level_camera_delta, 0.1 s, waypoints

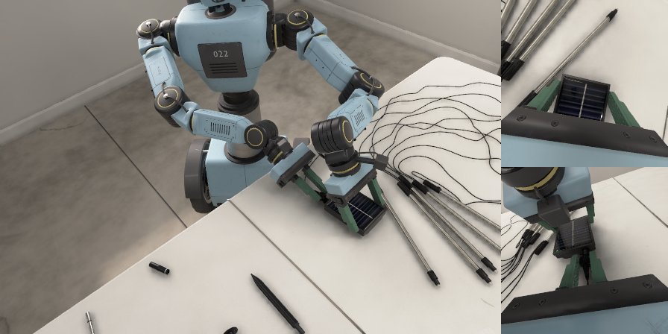R 80 743 593, 64 42 -64, -73 5 -68, 20. L 175 737 520, 34 86 -37, -73 -1 -69, 87. Camera 767, -9 73 68, 99 12 0

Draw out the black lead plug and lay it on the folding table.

R497500502501501499490 L501500500500501501488
